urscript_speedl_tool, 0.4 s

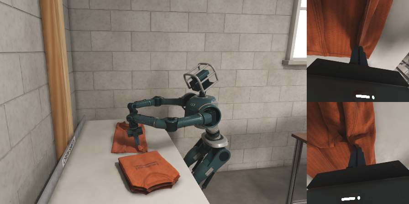R -142 677 1826, 20 98 0, 98 -20 6, 2. L -114 680 1512, 20 98 2, 98 -20 9, 3. Base. Camera 1527, 0 23 97, 100 0 0

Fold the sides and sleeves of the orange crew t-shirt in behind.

speedl(in_tool([0.000, -0.026, 0.026, 0.00, 0.00, 0.00]), a=5) # right
rq_move(255) # right
speedl(in_tool([-0.001, -0.020, 0.020, -0.01, 0.00, 0.00]), a=5) # left
rq_move(243) # left
set_base([0.000, 0.000, 0.000])
